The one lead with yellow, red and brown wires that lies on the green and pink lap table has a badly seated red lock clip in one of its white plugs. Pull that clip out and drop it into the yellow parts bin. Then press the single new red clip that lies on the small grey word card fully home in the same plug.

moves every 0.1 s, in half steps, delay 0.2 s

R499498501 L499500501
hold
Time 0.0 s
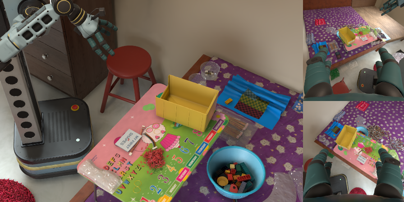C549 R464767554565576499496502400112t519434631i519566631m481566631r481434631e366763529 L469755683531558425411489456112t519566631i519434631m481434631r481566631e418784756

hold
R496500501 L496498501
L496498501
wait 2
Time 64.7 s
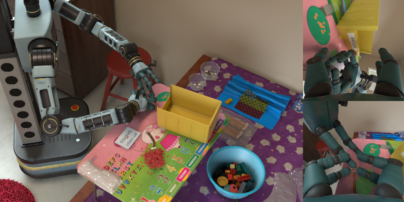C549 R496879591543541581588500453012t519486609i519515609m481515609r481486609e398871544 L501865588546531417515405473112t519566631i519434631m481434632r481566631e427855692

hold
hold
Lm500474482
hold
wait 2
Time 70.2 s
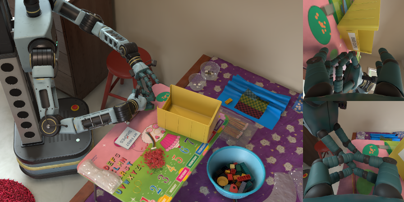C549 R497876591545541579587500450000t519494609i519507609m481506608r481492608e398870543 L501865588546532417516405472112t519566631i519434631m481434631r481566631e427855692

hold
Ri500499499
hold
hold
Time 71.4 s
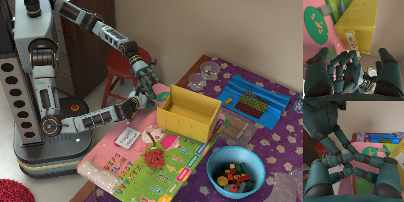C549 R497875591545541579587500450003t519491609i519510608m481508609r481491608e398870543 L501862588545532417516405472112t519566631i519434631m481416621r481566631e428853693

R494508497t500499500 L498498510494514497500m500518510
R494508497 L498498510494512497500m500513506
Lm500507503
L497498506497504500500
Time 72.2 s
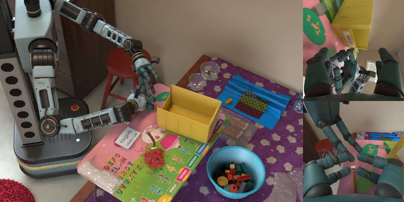C549 R496877590545541579587500450013t519486609i519514609m481514609r481486609e396870543 L501861590537527411511404475112t519566631i519434631m481434631r481566631e427854694

R500504503500498500500 L491514490501494499500
R500506506500496500500 L491516490
R500506506 L493514495
R500508506499496499500 L496512498
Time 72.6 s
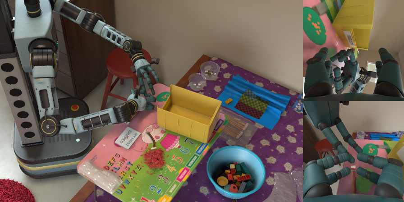C549 R496878590545541580587500451013t519486609i519514609m481514609r481486609e396870543 L501862589538528412511404474112t519566631i519434631m481434631r481566631e427855693

R500506506 L496510501
R498504504 L496508501
L497506503
L499508501
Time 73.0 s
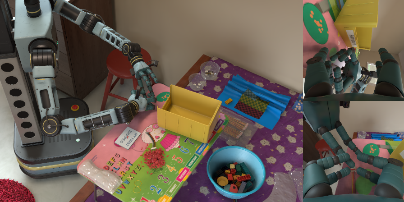C549 R497879591543541581588500453013t519486609i519514609m481514609r481486609e397871544 L500865588539528412511404475112t519566631i519434631m481434631r481566631e426856693

L499508501m500497499
L499508501m500495498
Lm500493497
Lm500491496
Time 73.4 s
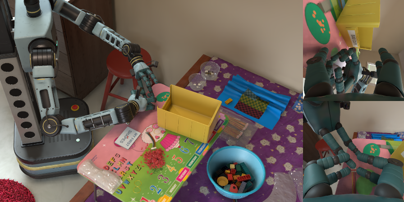C549 R496879591543541580588500453013t519486609i519514609m481514609r481486609e397871544 L500866589539528412511404474112t519566631i519434631m481440633r481566631e426856693

Lm500489496
Lm500487495
L497502500m500486495
Lm500485494
Lm500484494
Lm500483493
Lm500482493
Lm500481492
Lm500480491
Lm500480490
Lm500479489
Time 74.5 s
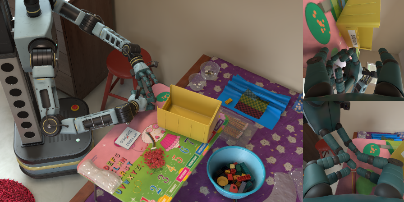C549 R496879591543541580588500453013t519486609i519514609m481514609r481486609e397871544 L500866588539528412511404475112t519566631i519434631m481439633r481566631e426856692

Lm500478489
R500498500 Lm500477488
L499506501500500500500m500476488
hold
Lm500475487
hold
Lm500474486
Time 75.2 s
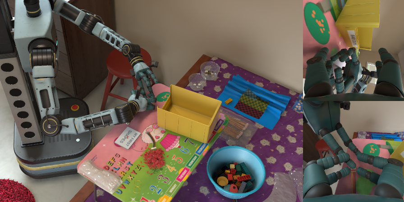C549 R496879591543541580588500453013t519486609i519514609m481514609r481486609e398871544 L500866588539527412511404475112t519566631i519434631m481438632r481566631e426856692

hold
Lm500473485
hold
L497508503m500472484
hold
Lm500471483
Rt500505500i500495500m500495500r500505500
hold
R497500500m500495500r500505500 Lm500470482
Rt500505500i500495500m500495499r500505499
Rt500505500i500495500m500495500r500506499 Lm500470481
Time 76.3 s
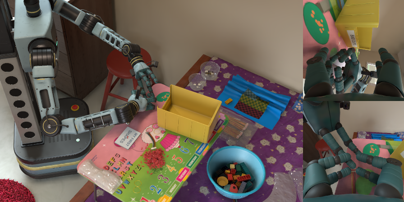C549 R496879591543541580588500453007t519489609i519512609m481511609r481488610e398871544 L500865588539527412511404476112t519566631i519434631m481437632r481566631e426856692

Rt500505500i500495500m500499500r500506499 Lm500470481
Ri500496500m500501500r500506499 Lm500469481
Rt500500499i500499499m500498498r500503497
Rt500501498i500498497m500496497r500504496 L497510503m500469480
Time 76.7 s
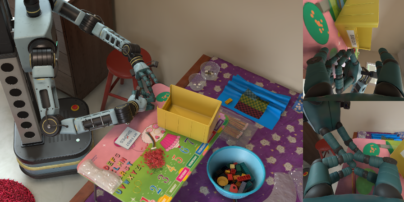C549 R496879591543541580588500453000t519494609i519507609m481508610r481489611e397871544 L500865588539527412511404476112t519566631i519434631m481436632r481566631e426856692

Rt500502498i500497497r500504496 Lm500469479
Ri500497498m500495498 Lm500468479
Lm500468478
Lm500468478
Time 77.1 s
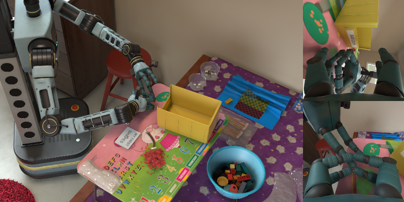C549 R496879591543541580588500453000t519494609i519507609m481509609r481490610e397871544 L500865588539526412511404476112t519566631i519434631m481436633r481566631e426856692

Rm500496498 Lm500468478
Rt500501499i500498499 Lm500468477
Lm500467477
hold
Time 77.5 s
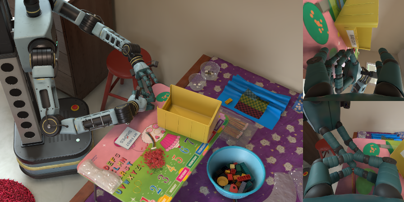C549 R496879591543541580588500453000t519494609i519507609m481508609r481490610e397871544 L500865588539527412511404476112t519566631i519434631m481436633r481566631e426856692

Lm500467477
Lm500467477
hold
Rt500501499 Lm500466478
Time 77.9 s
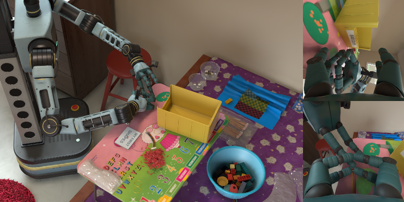C549 R496879591543541580588500453000t519494609i519507609m481508609r481489610e397871544 L500865588539526412511404476112t519566631i519434631m481436631r481566631e426856692

Lm500466478
hold
hold
Ri500499498
